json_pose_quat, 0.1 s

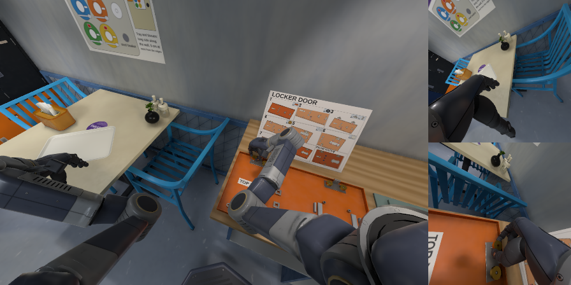R 557 -303 41, 0 0 -100, 90 44 0, 9, tips 16 30 124, 16 63 125, 7 45 62, -10 43 56, -22 42 51. L 449 351 222, 0 0 -100, -100 0 0, 96, tips 15 12 123, 21 -106 124, 4 -106 125, -13 -107 122, -28 -104 102. Base. Camera 113 -15 667, 67 -13 -73, -19 -98 0
{"right": {"position": [0.557, -0.303, 0.041], "rotation": [0.001, 0.528, 0.850, 0.000], "gripper": 0.009, "thumb": [0.016, 0.030, 0.124], "index": [0.016, 0.063, 0.125], "middle": [0.007, 0.045, 0.062], "ring": [-0.010, 0.043, 0.056], "little": [-0.022, 0.042, 0.051]}, "left": {"position": [0.449, 0.351, 0.222], "rotation": [0.000, 0.707, -0.707, -0.001], "gripper": 0.096, "thumb": [0.015, 0.012, 0.123], "index": [0.021, -0.106, 0.124], "middle": [0.004, -0.106, 0.125], "ring": [-0.013, -0.107, 0.122], "little": [-0.028, -0.104, 0.102]}, "base": [0.000, 0.000, 0.000]}

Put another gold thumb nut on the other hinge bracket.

{"right": {"position": [0.556, -0.303, 0.038], "gripper": 0.000, "thumb": [0.018, 0.044, 0.120], "index": [0.017, 0.051, 0.121]}}
